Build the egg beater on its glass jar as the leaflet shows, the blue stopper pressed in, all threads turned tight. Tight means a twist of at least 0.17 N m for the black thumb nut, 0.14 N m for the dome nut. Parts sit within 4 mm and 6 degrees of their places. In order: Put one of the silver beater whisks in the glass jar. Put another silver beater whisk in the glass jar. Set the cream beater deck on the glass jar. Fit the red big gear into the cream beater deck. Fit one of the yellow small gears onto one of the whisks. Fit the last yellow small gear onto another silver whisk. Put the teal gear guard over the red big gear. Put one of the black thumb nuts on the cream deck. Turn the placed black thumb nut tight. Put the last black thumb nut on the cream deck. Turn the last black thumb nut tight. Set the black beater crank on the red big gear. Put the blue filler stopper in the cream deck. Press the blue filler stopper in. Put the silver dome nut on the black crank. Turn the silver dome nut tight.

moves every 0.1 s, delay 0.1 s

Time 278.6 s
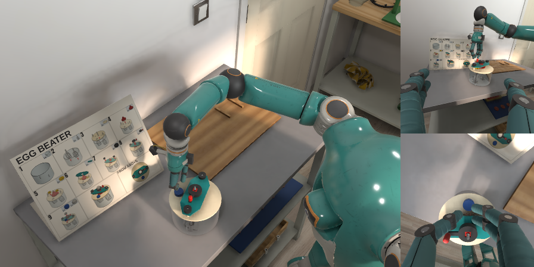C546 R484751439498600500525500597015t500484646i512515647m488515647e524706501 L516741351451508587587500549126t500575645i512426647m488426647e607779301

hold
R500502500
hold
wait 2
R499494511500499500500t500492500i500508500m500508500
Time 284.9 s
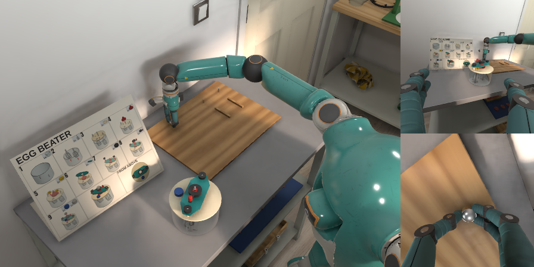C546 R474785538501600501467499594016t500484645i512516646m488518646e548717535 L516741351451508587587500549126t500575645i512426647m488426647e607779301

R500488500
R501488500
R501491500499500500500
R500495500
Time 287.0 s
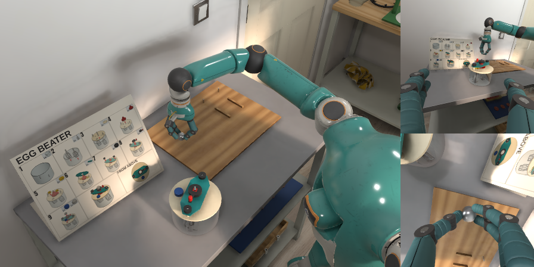C546 R486751486500600501407500536016t500484645i512516646m488518646e545705531 L516742351451508587587500549126t500575645i512426647m488426647e607778301

R512486448500470500500
R512487448500469500500
R511487447500470500500e479494472
R511487447500473500500e481486470
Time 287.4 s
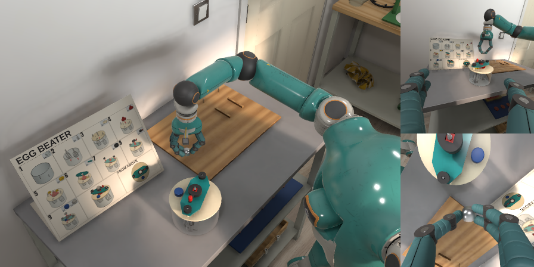C546 R491745464500600501400500491015t500484645i512516646m488518646e537705522 L516741351451508587587500549126t500575645i512426647m488426647e607778301

R511490451500477499500e483488470
R510497456499483499500e485496473
R508502464499489500500
R506506474500493500500
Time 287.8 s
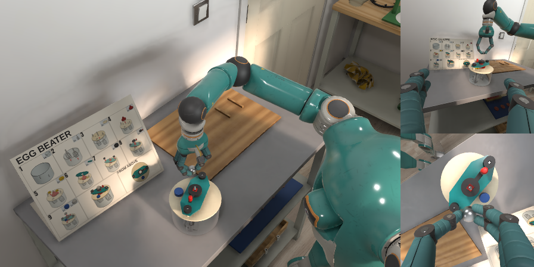C546 R496743443500600500408500461015t500484645i512516646m488518646e529701509 L516741351451508587587500549126t500575645i512426647m488426647e607778301

R504506481500495500500
R503505487
R502504492
hold
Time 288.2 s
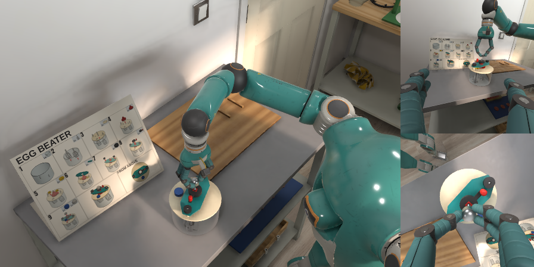C546 R497745436500600501410500456015t500484645i512516646m488518646e526702503 L516741351451508587587500549126t500575645i512426647m488426647e607779301

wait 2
R500500500
R500501500
R500503500
R500505500
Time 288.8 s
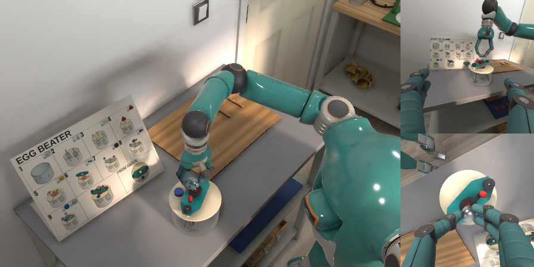C546 R497745435500600500410500456015t500484645i512516646m488518646e526703503 L516741351451508587587500549126t500575645i512426647m488426647e607779301

R500506500
R500506500499500500500
R500506500
R500505500
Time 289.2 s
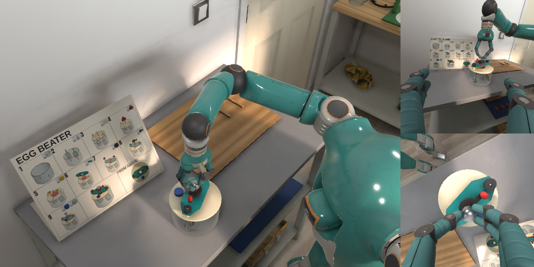C546 R497748435500600500410500456015t500484645i512516646m488518646e526704503 L516741351451508587587500549126t500575645i512426647m488426647e607779301

R500505500
R500504500
hold
R500501500
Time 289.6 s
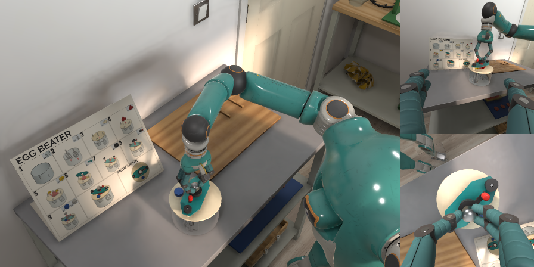C546 R497750435500600500410500456016t500484645i512516646m488518646e526705504 L516741351451508587587500549126t500575645i512426647m488426647e607779301

hold
hold
R500500500500514500500t500513495i500489496
R500500499500530500500t500512495m500489496
R499501499501544500500t500511496i500490497
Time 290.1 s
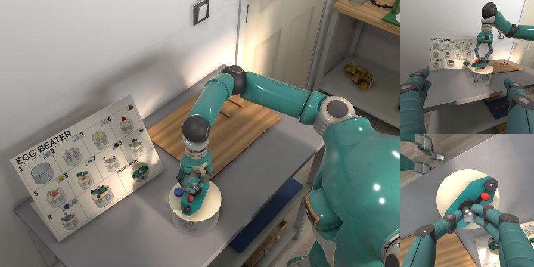C546 R497750435500600500407500463015t500484645i512516646m488518646e526705504 L516741351451508587587500549126t500575645i512426647m488426647e607779301

R499501499501553499500m500490497
R499500499500557499500t500511496i500491497
R499500499500557499500t500511496m500491497e501494500
R499501499500557500500i500492497
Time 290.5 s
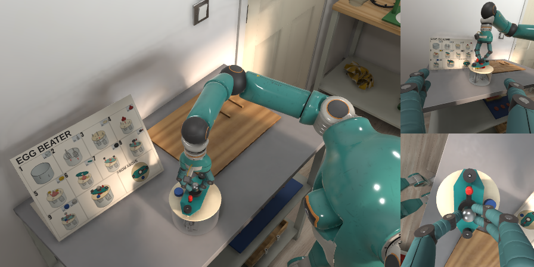C546 R497750435500600501403500524016t500484645i512516646m488517646e525704503 L517741351451508587587500549126t500575645i512426647m488426647e607779301

R499501499500558500500
R499500499500558500500
R499501499500558500500
R499501500500558500500
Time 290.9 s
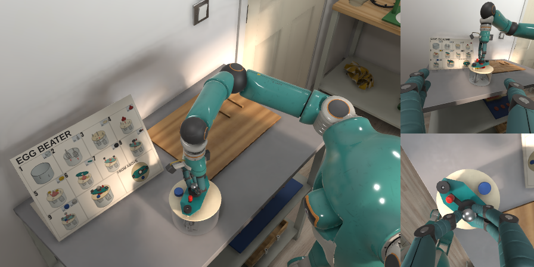C546 R497750435501600501464500593016t500483645i512516646m488518646e526702502 L516741351451508587587500549126t500575645i512426647m488426647e607779301

R499500500500558500500e502493501
R499501500500558500500
R499501500500558500500
R499500501500557500500
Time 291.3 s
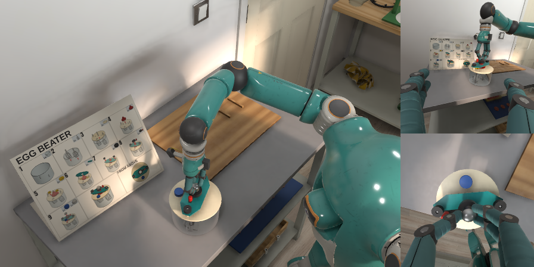C546 R496750435501600500547499588016t500484645i512516646m488518646e526700502 L516741351451508587587500549126t500575645i512426647m488426647e607778301

R499500501500558500500
R499501501500558500500
R499501501500558500500e502493502
R500501501500558500500
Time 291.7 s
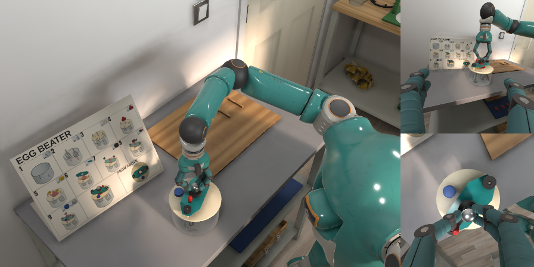C546 R496750435501600500597499523016t500484645i512516646m488518646e527698503 L517741351451508587587500549126t500575645i512426647m488426647e607779301

R500501502500558500500
R500500502500558500500
R501501501500558500500
R501501501500558500500
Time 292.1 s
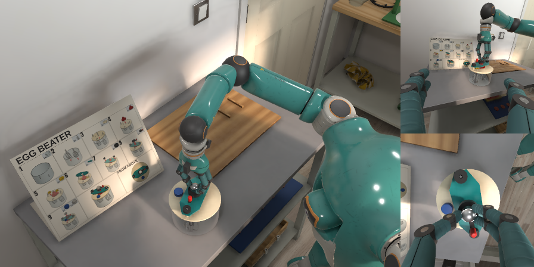C546 R496750436500600500582500442016t500484645i512516646m488518646e527696504 L516741351451508587587500549126t500575645i512426647m488426647e607779300

R501501501500556500500e503492501
R501501501500551500500
R501501500500542500500
R500501500500525499500
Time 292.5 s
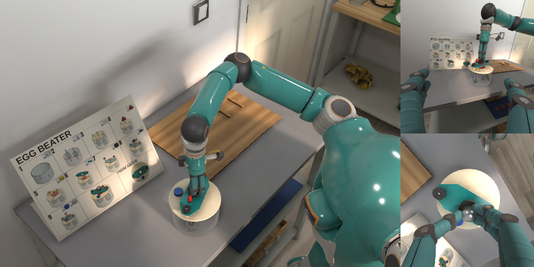C546 R497750436500600500514500401016t500484645i512516646m488517646e528693504 L516741351451508587587500549126t500575645i512426647m488426647e607779301

hold
hold
hold
R500500501500497500500t500505498i500496499m500496499
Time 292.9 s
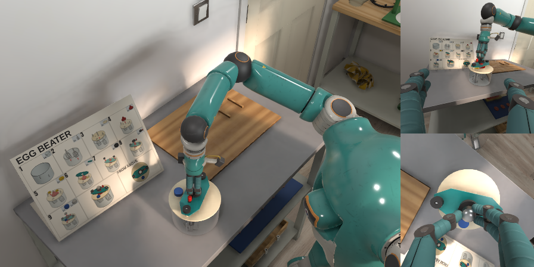C546 R497750436500600500492500400016t500484645i512516646m488517646e528692503 L516741351451508587587500549126t500575645i512426647m488426647e607779301

R500499501500494500500t500500499i500499500m500499500
R500498500500487500500t500498500i500501500m500501500
R499497500500477500500t500497500i500503500m500503500
R498496500500463501500t500497500i500504500m500504500
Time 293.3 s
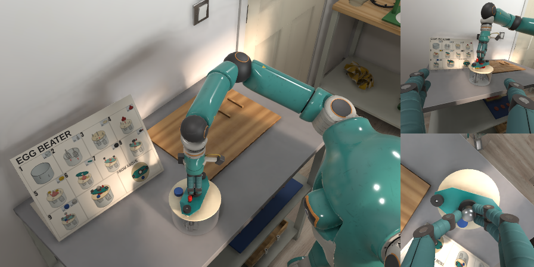C546 R497750436501600500502500400019t500482645i512517647m488518646e528693504 L516741351451508587587500549126t500575645i512426647m488426647e607779301

R498496500500452501500t500495500i500505500m500505500
R498498499500446500500
R499500499500445500500m500501500e498503498
R499501499500445500500
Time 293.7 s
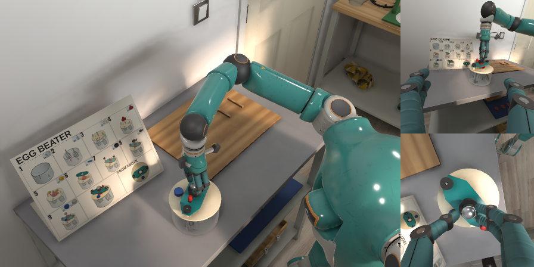C546 R496749436500600500562500422028t500477645i512522647m488523647e528694503 L516741351451508587587500549126t500575645i512426647m488426647e607779301

R499499499500445501500
R500500498500445500500
R501500498500445500500
R500501499500445500500
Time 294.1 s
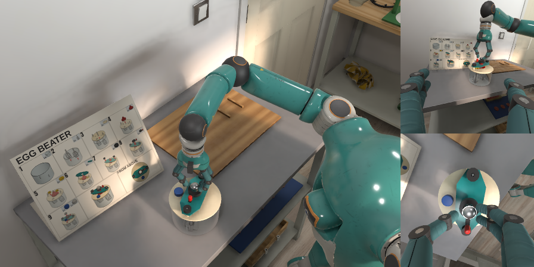C546 R496749435500600500600500491029t500476645i512523647m488523647e527696503 L516741351451508587587500549126t500575645i512426647m488426647e607779300

R500500499500445501500
R501500499500445500500e499502498
R502500499500445500500
R501500499500445500500
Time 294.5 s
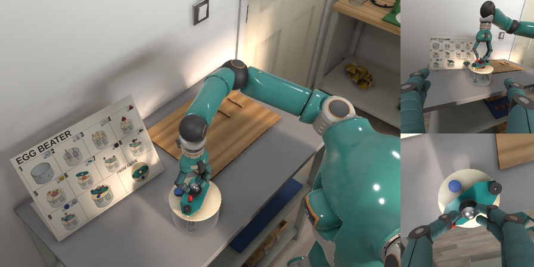C546 R496749435501600500575499566029t500476645i512523647m488523647e526699502 L516741351451508587587500549126t500575645i512426647m488426647e607779301

R501501500500445500500
R501500500500445500500
R501500500500445500500
R501500500500445500500
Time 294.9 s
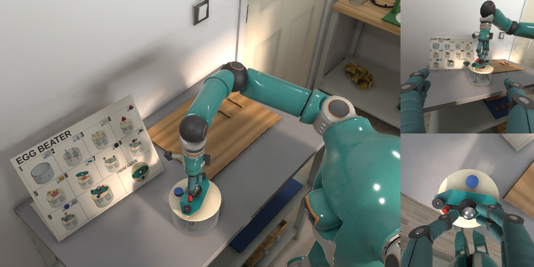C546 R496749435501600500503500600029t500476645i512523647m488523647e526701502 L516741351451508587587500549126t500575645i512426647m488426647e607779301

R501500501500445500500e500502501
R501500501500445500500
R501500501500445500500
R501501501500445500500
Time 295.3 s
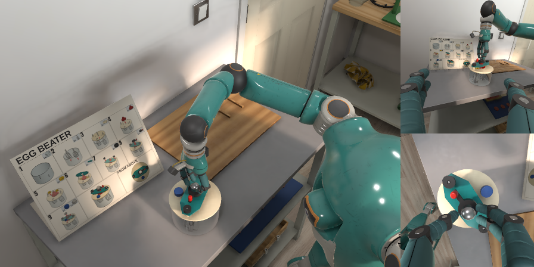C546 R497749435501600501430500571029t500476645i512523647m488523647e526702502 L516741351451508587587500549126t500575645i512426647m488426647e607779301

R500500501499445500500
R500500502500445500500
R500500502500445500500e500501501
R500501501500445500500
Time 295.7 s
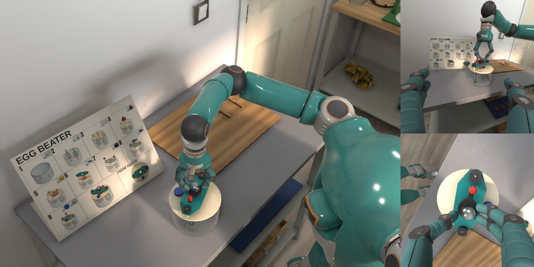C546 R497749435501600501400501498029t500476645i512523647m488523647e525705503 L516741351451508587587500549126t500575645i512426647m488426647e607779301

R499502501500446500500
R499503500500451500500
R499503500500460500500
R500502500500477500500
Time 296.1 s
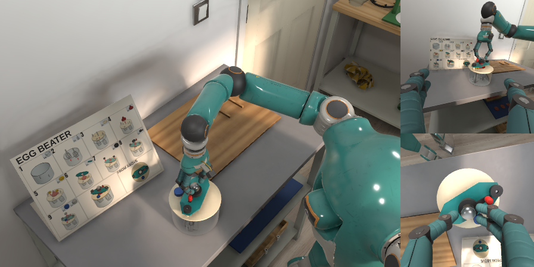C546 R497749436500600501431501428029t500476645i512523647m488523647e525706503 L516741351451508587587500549126t500575645i512426647m488426647e607779301

hold
R500500500
hold
Rt500504500i500495500m500496500
Rt500505500i500494500m500495500
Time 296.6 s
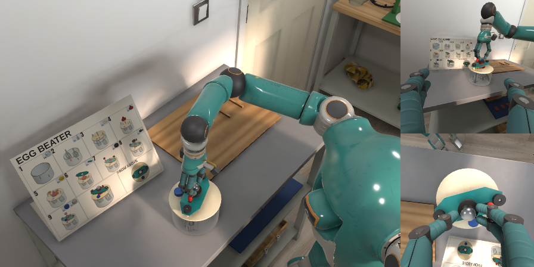C546 R497750436500600501447501415029t500476645i512523647m488523647e525707503 L516741351451508587587500549126t500575645i512426647m488426647e607779301

R500500501t500505500
Rt500505500i500494500m500495500
Rt500505500i500499499m500495500
Rt500502500i500497499m500499500
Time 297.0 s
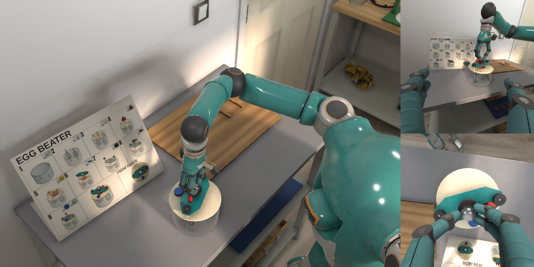C546 R497750436500600500446501416020t500481646i512518648m488518647e525707503 L516741351451508587587500549126t500575645i512426647m488426647e607779301

Rt500505498i500494498m500496499
Rt500509496i500491497m500493497
R500500500500502500500t500507497i500492498m500494498
R500500500500514500500t500508497i500491497m500493497
R500500500500529500500m500494498
R501500499500544500500
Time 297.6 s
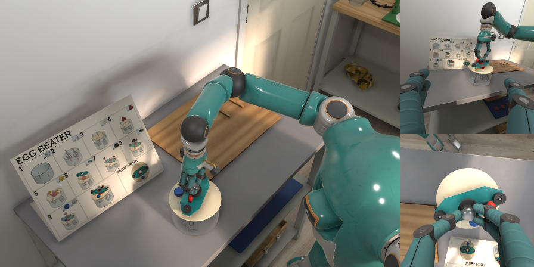C546 R497750436500600501440501420017t500482645i512517647m488517646e525707503 L516741351451508587587500549126t500575645i512426647m488426647e607779301

R501500499500554500500e501494501
R501500499500558500500
R500500499500559500500t500508497
R500500499499559500500t500509497
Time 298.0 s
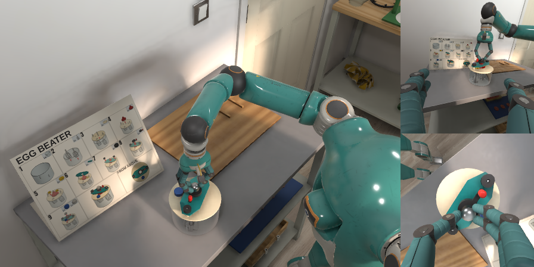C546 R497750436501600501402501481017t500483645i512517647m488517646e525705503 L516742351451508587587500549126t500575645i512426647m488426647e607779300

R500500499499559500500m500494498
R499500499500559500500
R499500499500559500500e501493498
R499500499500559500500t500510496
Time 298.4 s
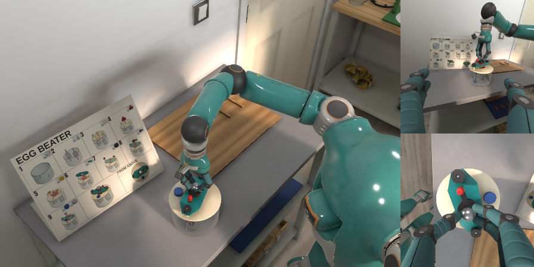C546 R497750435500600500422500563017t500483645i512517647m488516646e525704503 L516741351451508587587500549126t500575645i512426647m488426647e607779300

R499500499500559500500
R498500499500559500500
R498500500500559500500
R498500500500559500500
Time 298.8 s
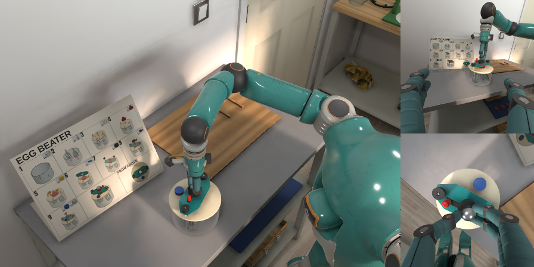C546 R497750435500600500498500600016t500483645i512517647m488517646e526702503 L516742351451508587587500549126t500575645i512426647m488426647e607779301

R498500501500559500500t500511496i500491497m500492498e501493500
R498500501500560500500t500509497m500493498
R499500501500559500500t500510496m500492497
R499500501500559500500
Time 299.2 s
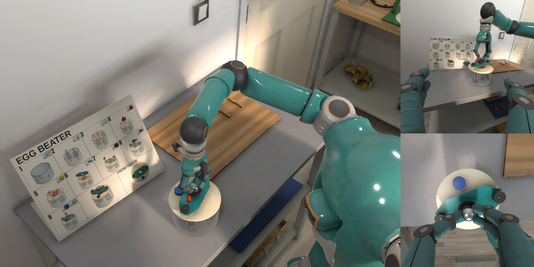C546 R496750435500600500575500566016t500483645i512517647m488517646e526700503 L517742351451508587587500549126t500575645i512426647m488426647e607779301

R499500502500559500500t500509497i500492498m500493498
R499500502500559500500t500508497i500493498m500494498
R500500502500559500500t500509497i500492498m500493498e502493501
R500500502500559500500t500510496i500490497m500492497
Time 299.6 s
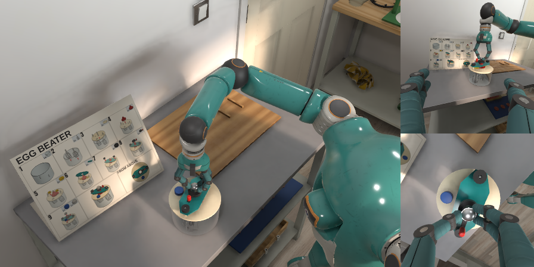C546 R496750435500600500599500485016t500483645i512517647m488517646e527698503 L517741351451508587587500549126t500575645i512426647m488426647e607779301

R500500502500559500500
R500500502500560500500
R501500501500558500500
R501500501500552500500e503492501
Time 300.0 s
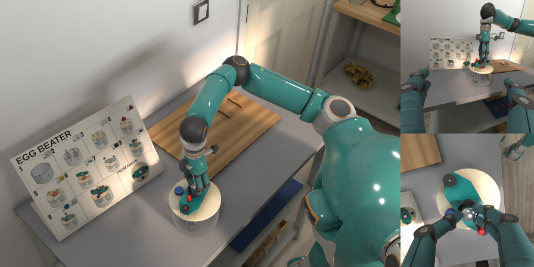C546 R496750436500600501552500414016t500483645i512517647m488517646e527695503 L516741351451508587587500549126t500575645i512426647m488426647e607779301

R501500501500543500500
R500500501500525500500
hold
hold
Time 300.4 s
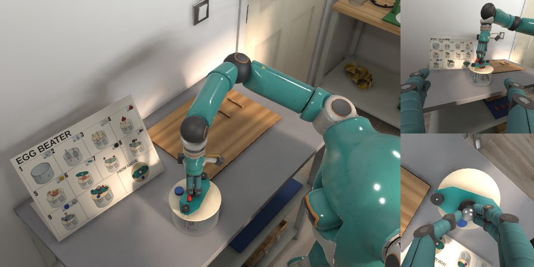C546 R496750436500600501494501400016t500483645i512517647m488517646e528693503 L516741351451508587587500549126t500575645i512426647m488426647e607778301

R499500500500500500500
Rt500508497i500493497m500494498
R500500500500497500500t500503499i500497499m500498499
R500499500500493500500t500499500i500501500m500501500
R499498500500486500500t500498500i500502500m500502500
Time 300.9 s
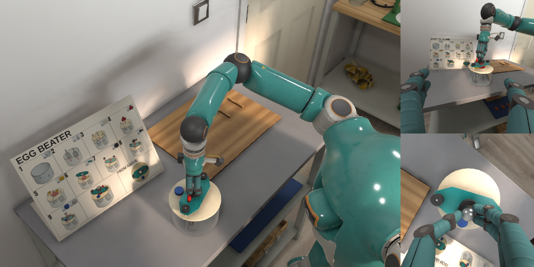C546 R496750436501600500494500400017t500483645i512517647m488517646e528693503 L516741351451508587587500549126t500575645i512426647m488426647e607779301

R499497500500478500500t500497500i500503500m500503500
R499497500500464500500t500496500i500504500m500504500
R499498500500452500500t500495500i500504499m500505500
R499499499500446500500m500503500
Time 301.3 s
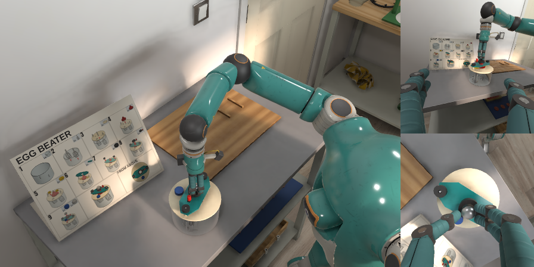C546 R496749436501600500528500404023t500480645i512521647m488520646e528694503 L516741351451508587587500549126t500575645i512426647m488426647e607778301

R500499499500445500500t500498500
R500500499500445500500i500501500
R500500499500445500500i500499500e499502499
R500500498500445500500i500499500
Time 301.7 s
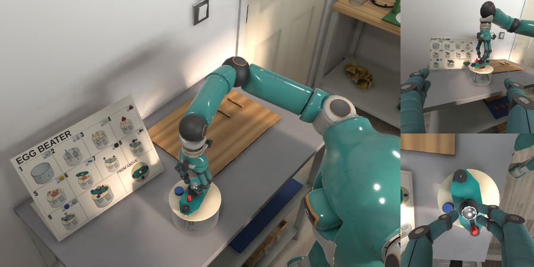C546 R496749436501600500588500453030t500476645i512524646m488523646e527697503 L516741351451508587587500549126t500575645i512426647m488426647e607778301

R500500498500445500500
R500500499500445500500
R501500499500445500500
R501500499500445500500
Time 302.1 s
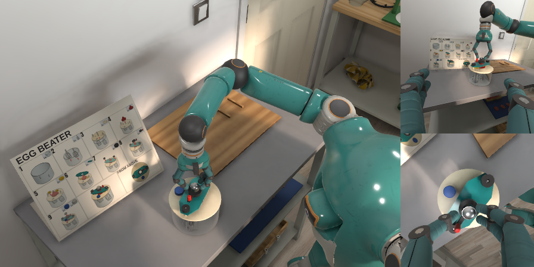C546 R496749435501600501595499532030t500476645i512523646m488523646e526698502 L516741351451508587587500549126t500575645i512426647m488426647e607779301

R501500499500445500500
R501500500500445500500
R501500500500445500500e500501501
R501500500500445500500
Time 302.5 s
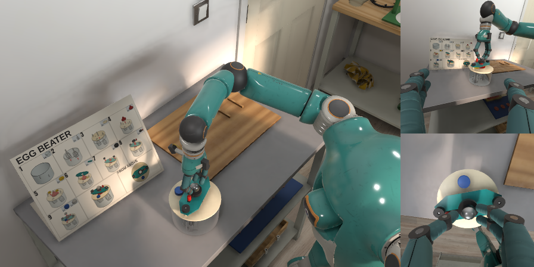C546 R496749435501600501542499591030t500476645i512523646m488523646e526701502 L516741351451508587587500549126t500575645i512426647m488426647e607779301

R502500500500445500500
R502500500499445500500
R501500501499445500500
R500500502500445500500
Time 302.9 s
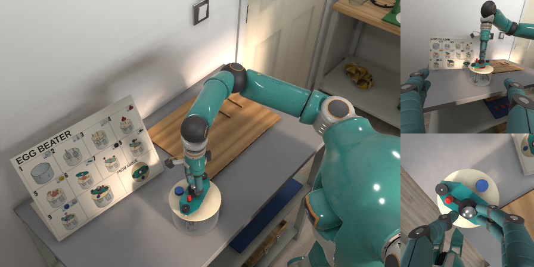C546 R497749435500600500463500593030t500476645i512523646m488523646e526702502 L516741351451508587587500549126t500575645i512426647m488426647e607779301

R500500501500445500500
R501501501500446500500e500501501
R501500501500445500500
R500499501500445500500
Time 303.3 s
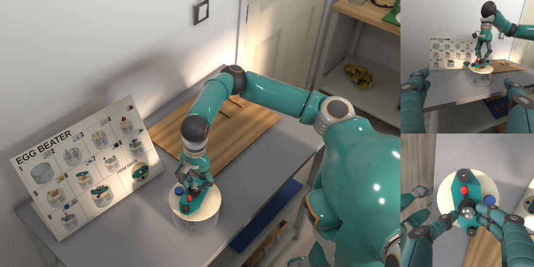C546 R497749435501600500407500538030t500476645i512523646m488523646e526704503 L516742351451508587587500549126t500575645i512426647m488426647e607779301

R499500501500445500500
R499502501500445500500
R499503501500446500500
R499503501500452500500
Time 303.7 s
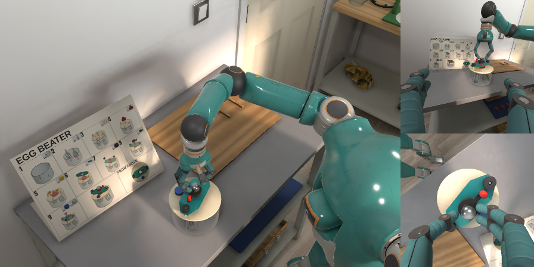C546 R497749436501600500409501459030t500476645i512523646m488523646e525706503 L516741351451508587587500549126t500575645i512426647m488426647e607779300

R500502501500461500500
R500501500500477500500
hold
R500500500500499500500
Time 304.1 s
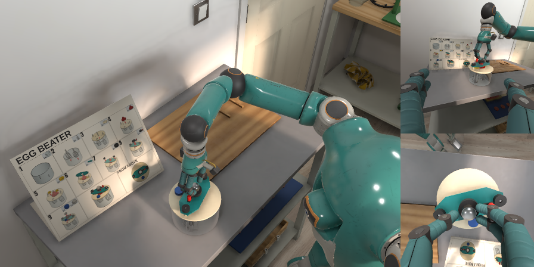C546 R497750436501600500445501417030t500476645i512523646m488523646e525708503 L516741351451508587587500549126t500575645i512426647m488426647e607779300

hold
Rt500504500i500496500m500496500
R500501500t500505500
Ri500496500m500496500
Rt500505500i500496500m500495500
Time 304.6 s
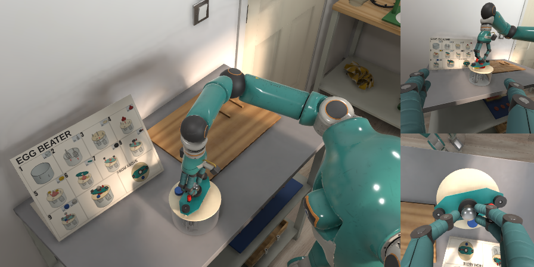C546 R497750436501600500446500416023t500480645i512520646m488520646e525708503 L516741351451508587587500549126t500575645i512426647m488426647e607779300

Rt500505500i500499500
Rt500499500i500501500m500495500
Rt500503498i500497499m500498499
Rt500507497i500493498m500495498
R500500500500502500500t500509497
R501500500500514500500i500495498e501496501
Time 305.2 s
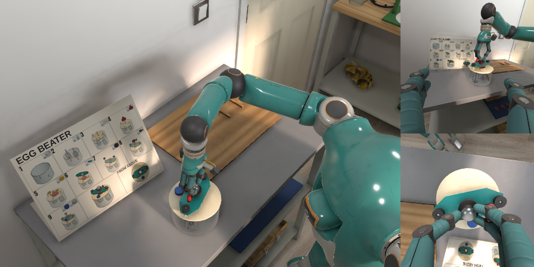C546 R497750436501600500445500416019t500482645i512518646m488518646e525708503 L516741351451508587587500549126t500575645i512426647m488426647e607779300

R501500500500529500500i500495499
R501500499500544500500t500507498m500494498
R501500498500553500500
R500500498500558500500
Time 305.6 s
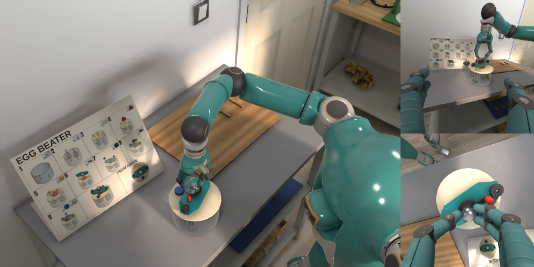C546 R497750436500600500412501452018t500482645i512518646m488518646e525706503 L516741351451508587587500549126t500575645i512426647m488426647e607779301

R500500499500559500500t500508497
R500500499500559500500
R500500499500559500500i500494498e501494500
R499500499500559500500m500494498
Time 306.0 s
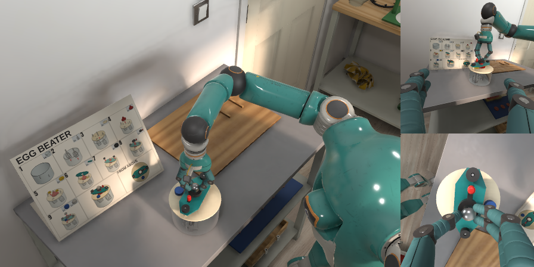C546 R497750435500600500406500535018t500482645i512518647m488518646e525705503 L516741351451508587587500549126t500575645i512426647m488426647e607779301

R499500499500559500500
R499501499500559500500t500509497m500493498
R498500499500559500500
R498500500500559500500
